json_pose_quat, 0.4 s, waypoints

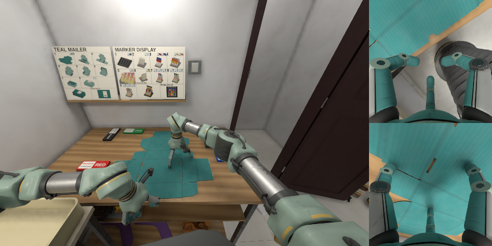R 640 -88 18, 0 0 -100, 17 99 0, 142, tips 0 -82 147, 71 41 147, -71 41 147. L 393 81 40, 17 -17 -97, -26 -96 12, 48, tips 0 32 133, 28 -16 133, -28 -16 133. Base. Head -12 30. Camera 116 -18 560, 84 -18 -51, -21 -98 0
{"right": {"position": [0.640, -0.088, 0.018], "rotation": [0.002, -0.086, -0.996, -0.002], "gripper": 0.142, "thumb": [0.000, -0.082, 0.147], "index": [0.071, 0.041, 0.147], "middle": [-0.071, 0.041, 0.147]}, "left": {"position": [0.393, 0.081, 0.040], "rotation": [0.075, 0.985, -0.122, 0.098], "gripper": 0.048, "thumb": [0.000, 0.032, 0.133], "index": [0.028, -0.016, 0.133], "middle": [-0.028, -0.016, 0.133]}, "base": [0.000, 0.000, 0.000], "head": [-0.211, 0.528]}

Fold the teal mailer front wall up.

{"right": {"position": [0.639, -0.087, 0.007], "rotation": [0.001, -0.086, -0.996, -0.001]}}
